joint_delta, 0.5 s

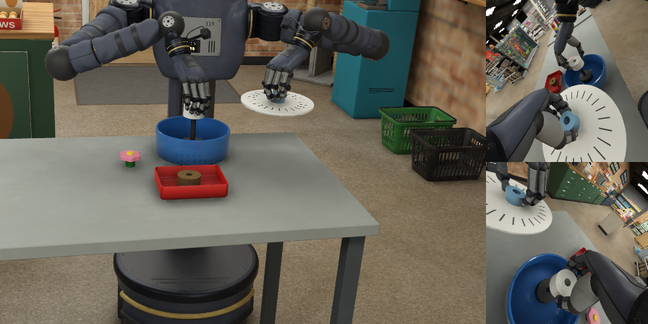R joints 71 33 -62 124 57 -90 50, 466 -41 131, 0 0 -100, 87 50 0, 48, tips 14 15 124, 21 78 126, 3 78 126, -12 72 122, -28 73 109. L joints 76 64 -60 122 97 -71 -3, 445 183 164, 0 0 -100, -50 87 0, 32, tips 16 -23 124, 20 -70 125, 5 -70 126, -12 -65 122, -28 -66 109. Torso joints 637. Base. Camera 2189 -208 692, -91 16 -38, 15 99 7

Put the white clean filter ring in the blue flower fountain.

R462515464504451542501486t501522496i499486498m501490498r500500500l500500500 L500499500499500500500485t501484496i500508498m500506498r500500500l500500500 B500500500
